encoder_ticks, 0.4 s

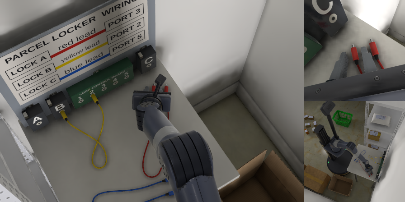R joints -3 62 73 99 -17 99, 730 -31 866, 65 -26 -71, -37 -93 0, 30. Torso joints 535. Camera 114 162 2192, 40 -12 -91, -31 -95 -1
2015,2758,2877,3175,1851,3171,30,535

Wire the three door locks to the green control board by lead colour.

2015,2758,2877,3177,1851,3169,0,535
